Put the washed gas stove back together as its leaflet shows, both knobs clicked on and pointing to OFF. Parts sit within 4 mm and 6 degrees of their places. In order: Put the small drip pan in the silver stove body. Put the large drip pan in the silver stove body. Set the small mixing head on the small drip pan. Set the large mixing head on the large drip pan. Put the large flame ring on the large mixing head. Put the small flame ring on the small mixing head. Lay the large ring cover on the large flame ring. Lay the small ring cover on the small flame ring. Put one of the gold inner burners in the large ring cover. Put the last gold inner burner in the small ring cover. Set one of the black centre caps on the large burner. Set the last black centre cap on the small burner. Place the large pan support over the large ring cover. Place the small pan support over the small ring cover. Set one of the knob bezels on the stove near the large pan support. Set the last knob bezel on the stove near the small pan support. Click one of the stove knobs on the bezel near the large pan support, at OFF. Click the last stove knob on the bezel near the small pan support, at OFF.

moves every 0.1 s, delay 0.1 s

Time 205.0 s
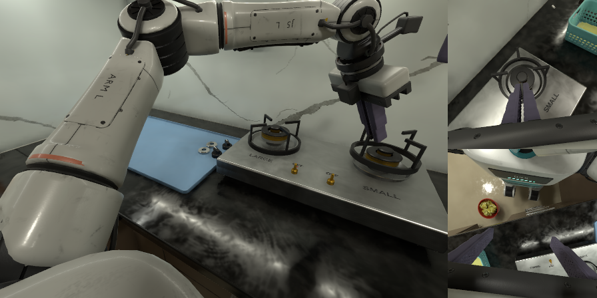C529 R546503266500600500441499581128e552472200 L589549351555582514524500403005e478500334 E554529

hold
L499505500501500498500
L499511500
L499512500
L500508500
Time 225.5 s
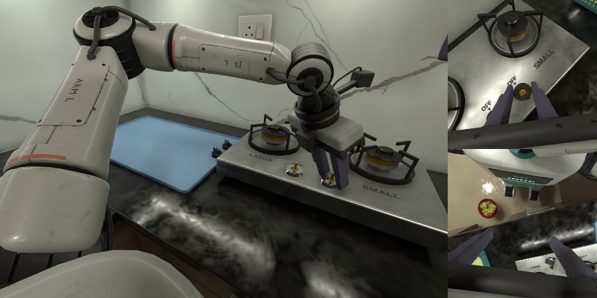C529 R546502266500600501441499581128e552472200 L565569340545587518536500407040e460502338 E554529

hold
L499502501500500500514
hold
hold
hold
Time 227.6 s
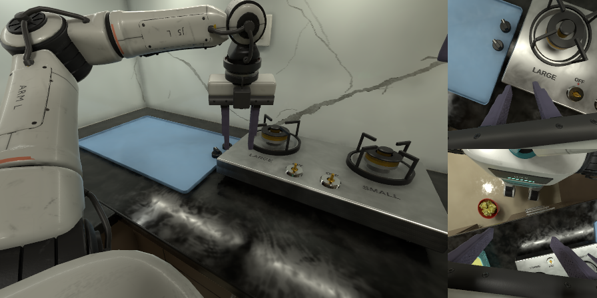C529 R546503266500600501441499581128e552471200 L509560365499598519600499509047e438505334 E554529

L477507548494469499500
L482511549495470498500
L486520547496472497500e517509511
L490528542496476497500e518513512
L494532529498482498500e512513510
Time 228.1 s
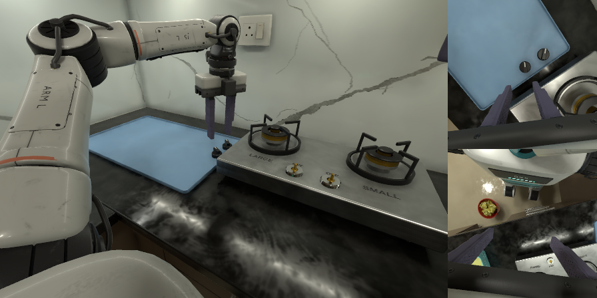C529 R546503266500600501441499581128e551472200 L498566390496600505580500560047e446508339 E554529

L497531516500488499500
L499519506500494499500
L499507502
L500501501501499500500
hold
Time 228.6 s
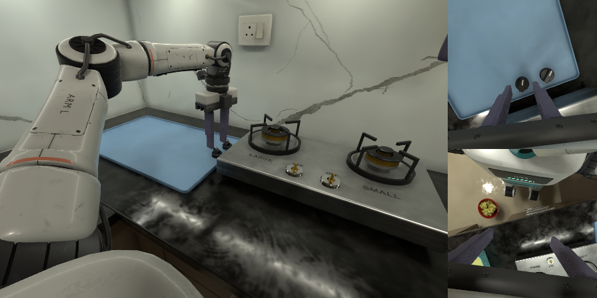C529 R546503266500600501441499581128e551471200 L497576396498600502569500572047e447511340 E554529

hold
L500509500
L499518500
L498520500
L499517500
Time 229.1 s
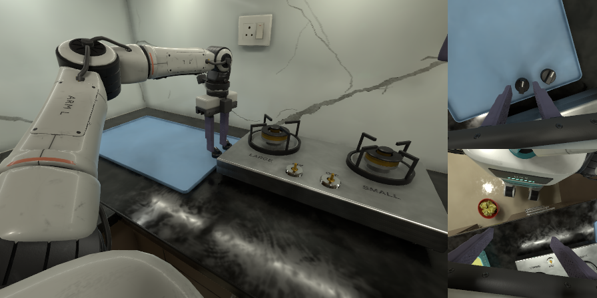C529 R546503266500600501441499581128e551471200 L497581396497600503569500572047e446513341 E554529

L500512500
L500508500
hold
hold
L501500500500500500460
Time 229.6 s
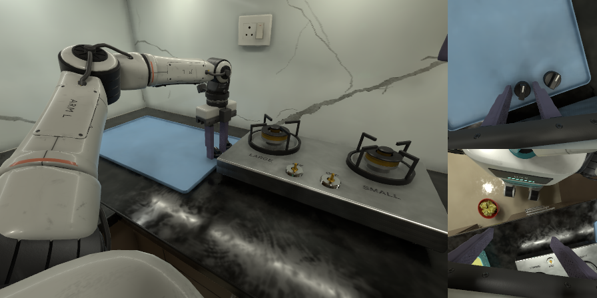C529 R546503266500600501441499581128e551471200 L497586396497600503569500572047e445514341 E554529

L500500500500500500460
L500500500500500500460
hold
L500500500500500500466
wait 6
L501485499500502500500
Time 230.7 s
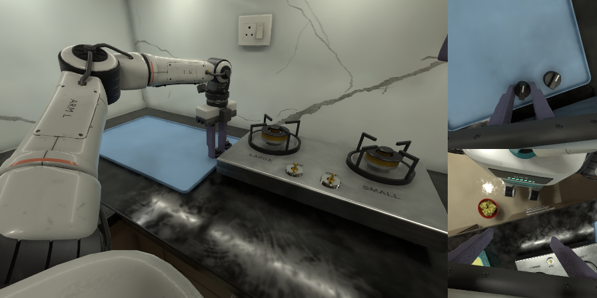C529 R546503266500600501441499581128e551471200 L497586396497600503569500572034e445514341 E554529

L501470498500503500500
L502459494500506500500
L503456490500509500500
L506456482500511500500e499487494
L510460474499513501500
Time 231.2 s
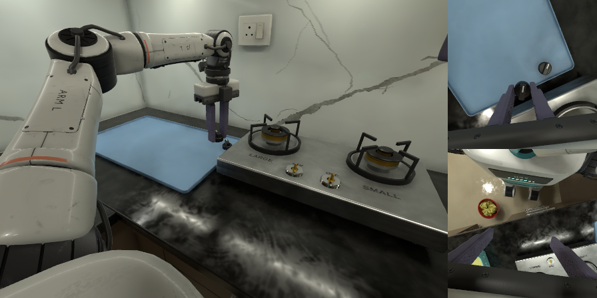C529 R546503266500600500441499581128e551472200 L499565391498600503578499562034e445507338 E554529

L514468468499516501500
L517475464499517500500
L521483464500517500500
L524490465499517500500
L527495467499517500500
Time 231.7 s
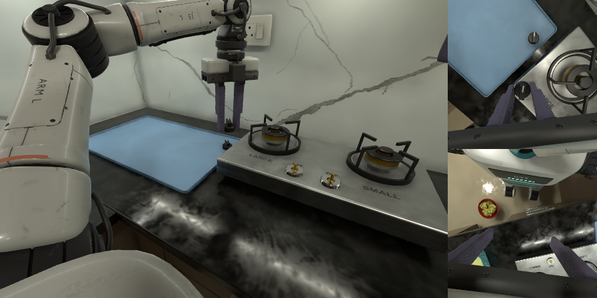C529 R546503266500600500441499581128e552472200 L509553372498600504594500535034e446501334 E554529

L530498468499517499500e512494499
L532500471499517499500e516495500
L534501474499517500500e521493499
L537501477500517500500e526492498
L540502479500517499500
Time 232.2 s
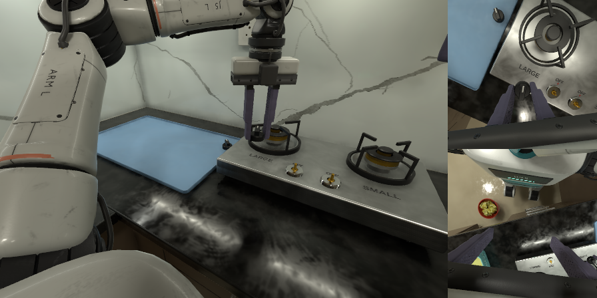C529 R546503266500600500441499581128e551471200 L527553357499600504600501502034e456496333 E554529

L542505481500517499500
L540509484500516499500
L531516490500513499500
L519520495500508499500e514510507
L508514498500504499500e505510507
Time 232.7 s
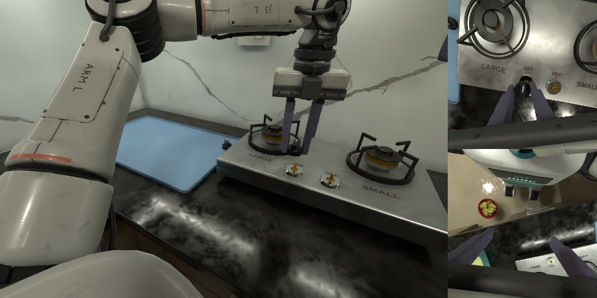C529 R546503266500600501441499581128e551471200 L545559350500600504597501476034e471496333 E554529

hold
hold
hold
L500505500
L499510500
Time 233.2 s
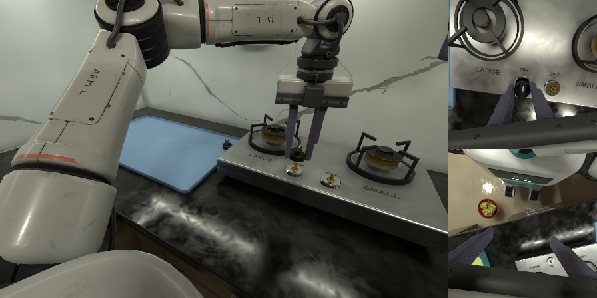C529 R546502266500600501441499581128e551471200 L546561349501600504597500475034e471497334 E554529

L499510500
L500508500
L500508500
L500508500
L500507501
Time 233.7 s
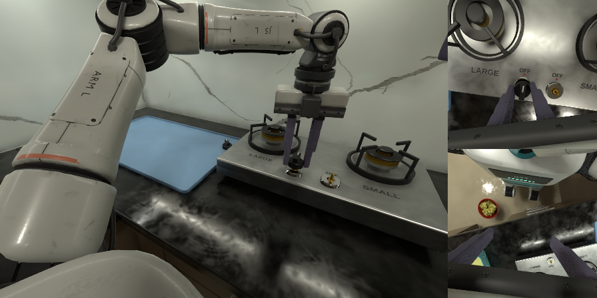C529 R546502266500600501441499581128e551471200 L546566349501600504597499475034e470499335 E554529

L500505501
hold
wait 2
L499505500
L499508500
L499510501
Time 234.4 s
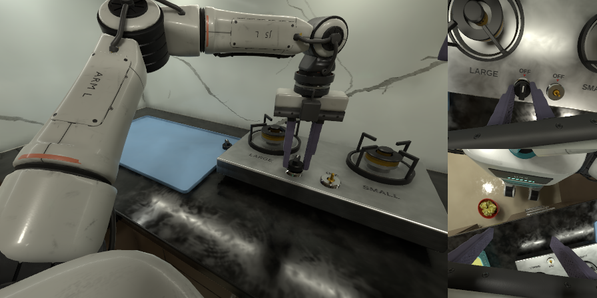C529 R546502266500600501441499581128e552472200 L546567350502600504597499475034e470499335 E554529

L499512501
L499513501
L499512501
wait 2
L499508501
L499505501
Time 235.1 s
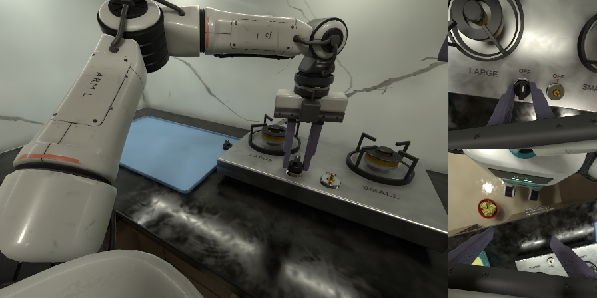C528 R546502266500600501441499581128e552472200 L546567350502600504597499475034e471499335 E554529

L499501501
L499498501
L499497501
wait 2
L499497501500499501514
hold
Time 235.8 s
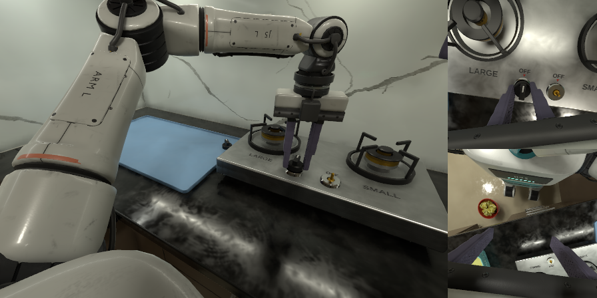C529 R546502266500600501441499581128e551472200 L546567349501600504597500475034e471499335 E554529

hold
hold
hold
hold
L499485500500501500500
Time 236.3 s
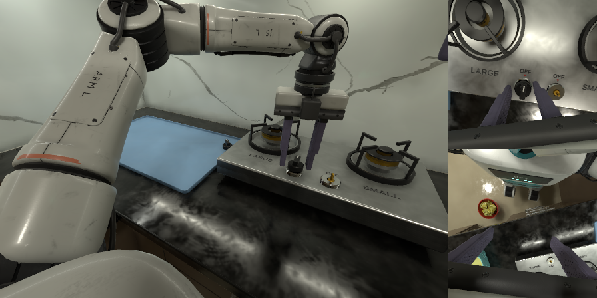C529 R546502266500600501441499581128e551472200 L545566350501600504597500476048e471498335 E554529

L497471502501503500500e497494497
L487469508503508499500e485496499
L476476516505513498500e472500501
L471484521507516497500e465505503
L472490522507517497500e464510505
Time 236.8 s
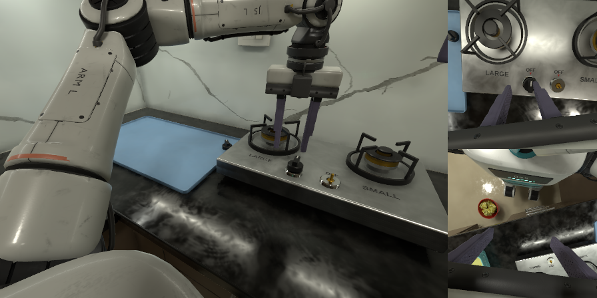C529 R546503266500600501441499581128e551472200 L538553354504599509592500462048e460498334 E554529

L473494523506517497500
L474495524506517497500
L476495526506516496500
L478495527506516496500
L479496527506516496500
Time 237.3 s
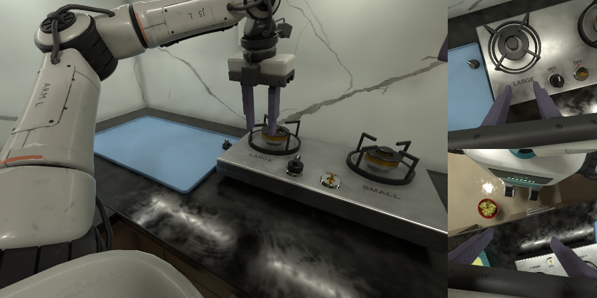C529 R546503266499600501441499581128e552472200 L524550368516597518575499434048e442507337 E554529

L481496528505516495500
L483496530505517495500
L484498531505517494500
L486500532504516494500
L487503533503516494500
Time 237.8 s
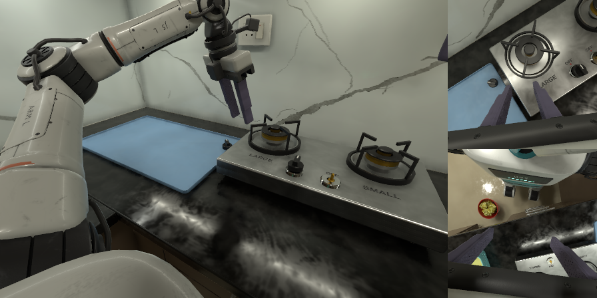C529 R546503266499600501441499581128e552471200 L514548384533593519551500414048e432518338 E554529

L489507533503517494500
L491511534503517493500
L493518534503516493500
L494526532503516493500
L496536526502515494500e508514507
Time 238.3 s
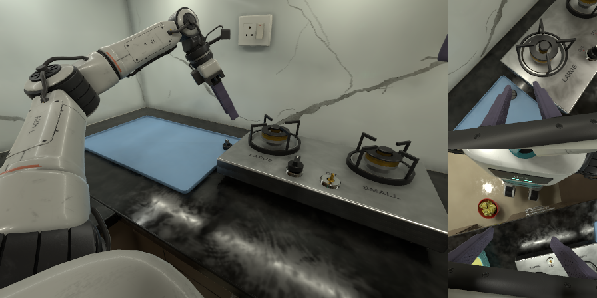C529 R546503266500600501441499581128e551471200 L509555403549587510521499402048e434523340 E554529

L498542520502513494500
L499540512501510495500
L499532506501506497500
L499518502501503499500
hold
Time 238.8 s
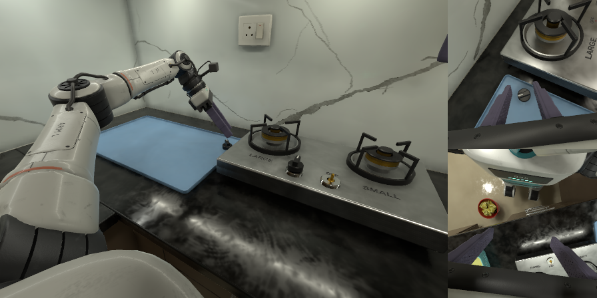C529 R546503266500600501441499581128e552471200 L508575410557582501502500400048e436529343 E554529

hold
hold
L501510499
L502518499
L501520500
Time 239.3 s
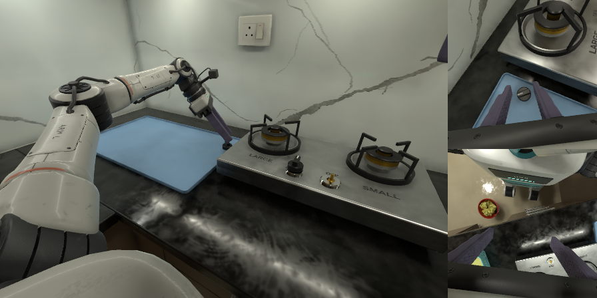C529 R546503266500600501441499581128e552471200 L508579410557582501502500400048e435530343 E554529

L501517500
L500512500
L500507500
hold
L500501500
